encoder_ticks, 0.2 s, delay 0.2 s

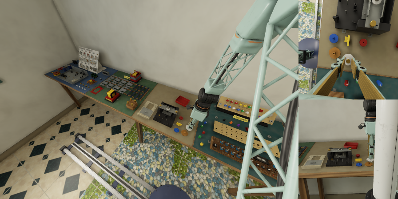R joints -15 41 131 -1 8 -74, 581 148 44, 0 0 -100, 100 0 0, 26. Torso joints 151. Camera 51 249 782, 61 33 -72, 48 -88 0
1876,2513,3538,2041,2141,1201,26,151

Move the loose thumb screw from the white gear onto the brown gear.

1876,2513,3538,2042,2142,1201,10,152
